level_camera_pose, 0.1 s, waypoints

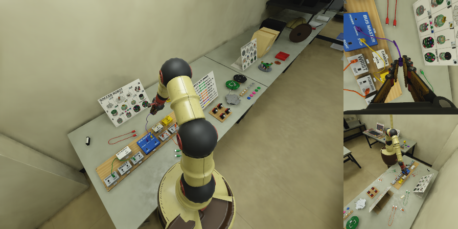R -150 871 684, -35 92 18, -47 -34 82, 12. Base. Camera 1085, 0 80 60, 100 0 0
R462718421465592518453466582012 B500500500

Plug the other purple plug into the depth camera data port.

R466720415454584528495466594000 B500501500
